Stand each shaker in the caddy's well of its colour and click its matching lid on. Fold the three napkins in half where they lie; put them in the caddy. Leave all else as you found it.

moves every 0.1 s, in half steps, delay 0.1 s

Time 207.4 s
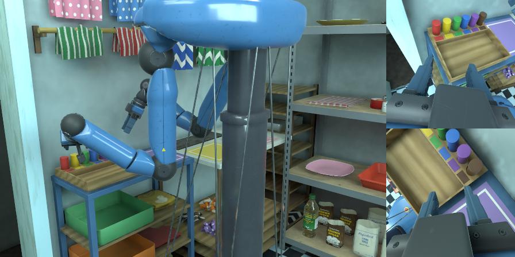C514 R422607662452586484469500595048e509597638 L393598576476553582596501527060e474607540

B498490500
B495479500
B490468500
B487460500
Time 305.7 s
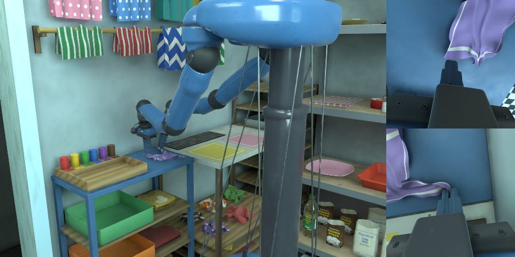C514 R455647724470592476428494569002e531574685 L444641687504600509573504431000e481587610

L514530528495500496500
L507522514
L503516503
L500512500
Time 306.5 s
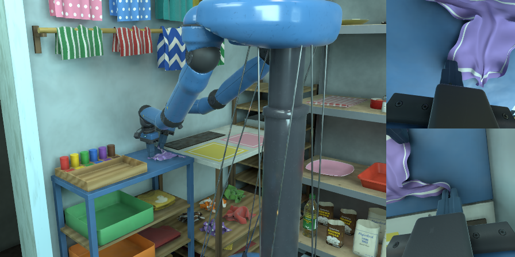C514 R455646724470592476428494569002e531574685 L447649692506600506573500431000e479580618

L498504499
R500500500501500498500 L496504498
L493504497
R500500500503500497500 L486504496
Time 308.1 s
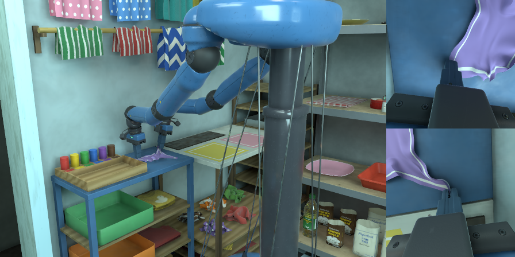C514 R455647724482598489427494568002e528574682 L430649688506600506572500431000e470573620

R500500500505500493500 L471504487
R500500500505500493500 L471504487
R500500500507500494500 L472504488
R500500500507500494500 L474504489
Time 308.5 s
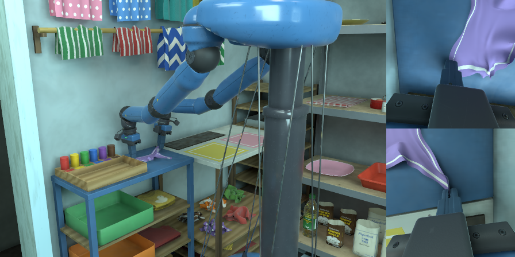C514 R456647724486599493428495569002e526574681 L424649686506600506572500431000e466570620

R501502498504500495500 L478504490
R498500499 L484504491
R498500499501500498500 L488504493
R500500500
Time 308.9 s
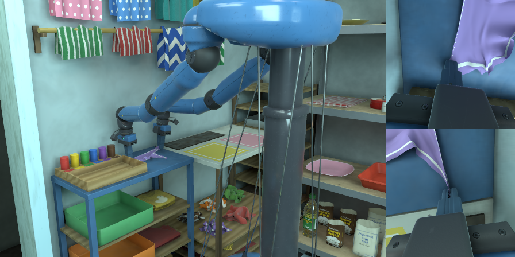C514 R455647724489599496427495568002e526574680 L420649685506600506572500431000e463567620

hold
hold
hold
hold
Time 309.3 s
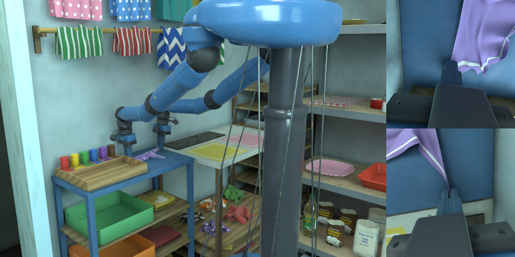C514 R456647723489599496427495568002e525573680 L420649684506600506573500431000e463567620

hold
hold
R500500500500500500514
R500500500500500500510
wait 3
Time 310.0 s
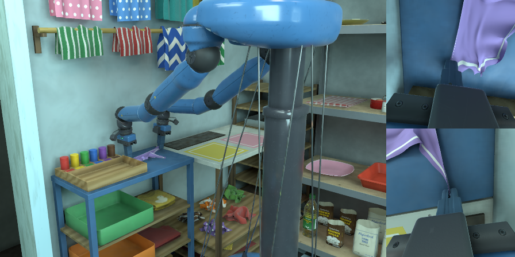C514 R456647724489599496427495568007e525574680 L420649684506600506573500431000e463567620

hold
R498500499500500500508
hold
hold
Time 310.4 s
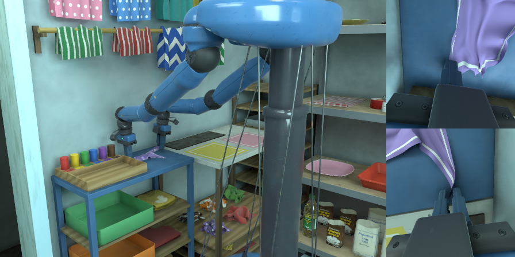C514 R456647723489599496427495568012e525574680 L420649684506600506573500431000e463567620

hold
hold
hold
R499498502500500500504
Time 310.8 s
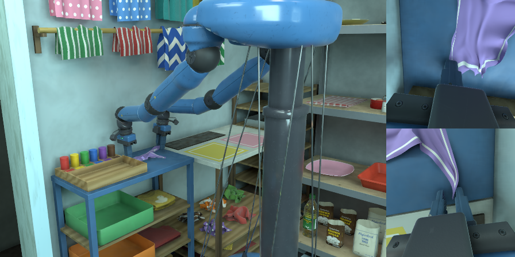C514 R456647723489599496427495568020e525574680 L420649684506600506573500431000e463567620

R500494500501500498500 L499498497
R500486500501500494500 L499492497499500502500
R500472496501500492500 L501480498497500503500
R502458490502500490538 L504468500496500505514
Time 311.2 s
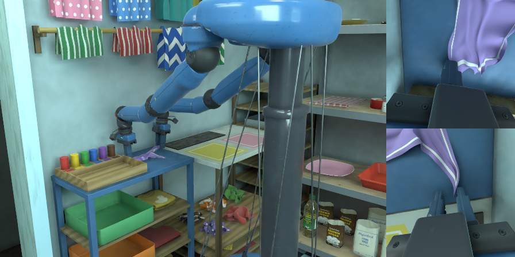C514 R455645723492600496427497568024e525573680 L420647684505600506573500431000e463569619

R504464471501496492500 L513466495496500505500
R504474451501492494500 L521466487497500503500
R506484441500490496500 L529472482
R505486439501488498500 L536480478
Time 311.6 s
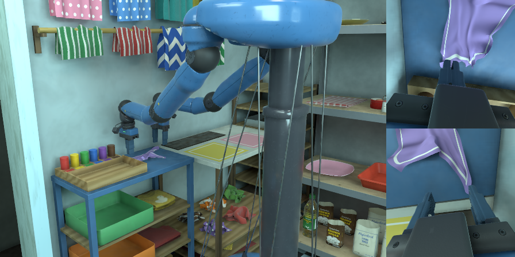C514 R456638716498600497424500566062e525576676 L423640682502600503573500431010e467574617

R506494437500488500500 L538486477
R505502439498488499500 L537490479
R503514449498492499500 L531502483
R501522461500494500500 L525514487
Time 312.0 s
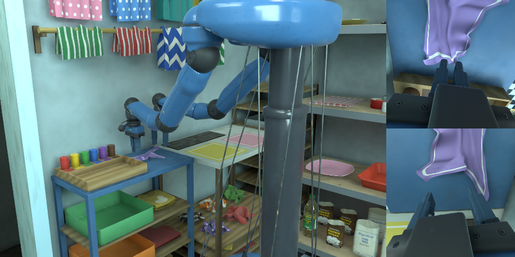C514 R457637702498600497419500559062e528583667 L431637678502600503573501431014e474584610

R502522475 L517516492
R501514487 L509512495
R501506494
hold
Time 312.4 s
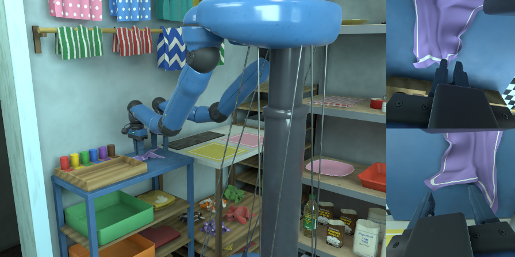C514 R457641698498600497418500557062e530586664 L434640676503600503573500431014e477587608

hold
R500500500500498500500
hold
hold
R498502499 L500502500499496502505
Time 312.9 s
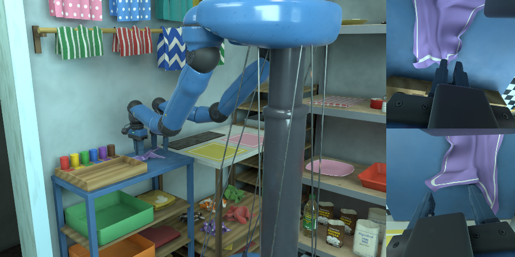C514 R457641697498600497417500556062e530586664 L434640676503600503573500431014e477587608

R497506497500498500500 L500504500499490502500
R495512496499494502500 L501510503500484500500
R493516495499492502500 L498514504500478500500
R493520495500492500500 L498516504500474500497
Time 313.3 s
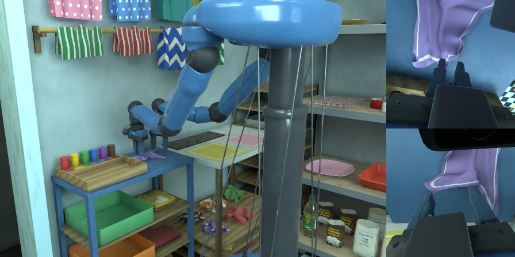C514 R457643697498600497416500555062e530586664 L434642676502600503577500437019e477587608

R493520495500494500500 L498516504500472500500
R495514496 L498516504500476500500
R499508497 L499514502500482500500
R500502500 L500514500500490500500
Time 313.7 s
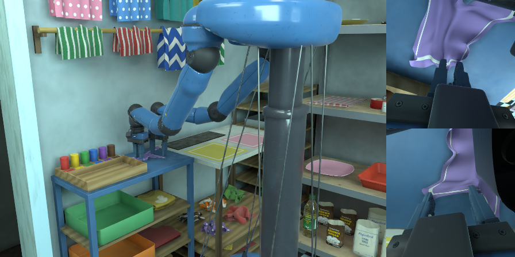C514 R455647696498600497414500551062e529585664 L434645677502600503588500453016e477586609

L500512500
R500502500 L500508500
R500506500 L500508500
R500508500 L500506500
